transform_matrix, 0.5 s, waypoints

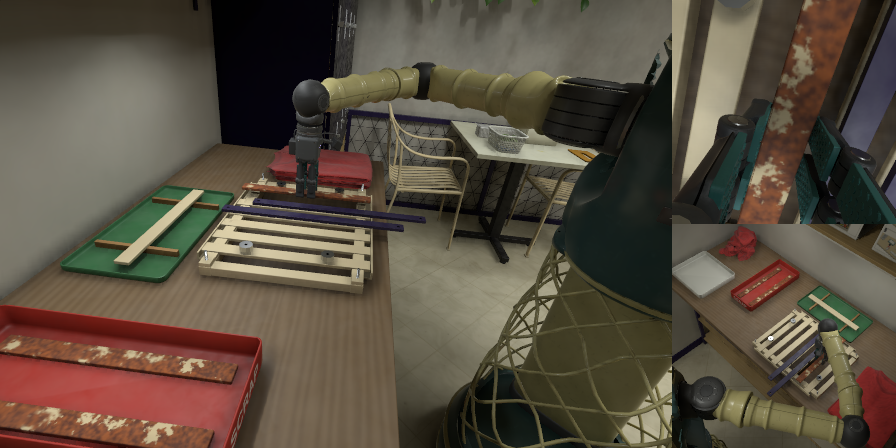R 402 -715 68, 0 0 -100, 74 67 0, 31. Base. Camera 971 -38 457, -62 -61 -49, -73 68 8
matrix: -0.675 0.738 -0.002 0.402 0.738 0.675 -0.005 -0.715 -0.002 -0.005 -1.000 0.068; gripper: 0.031
base: 0.000 0.000 0.000

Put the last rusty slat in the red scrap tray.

matrix: -0.675 0.738 -0.004 0.582 0.738 0.675 -0.002 -0.632 0.001 -0.004 -1.000 0.097; gripper: 0.022
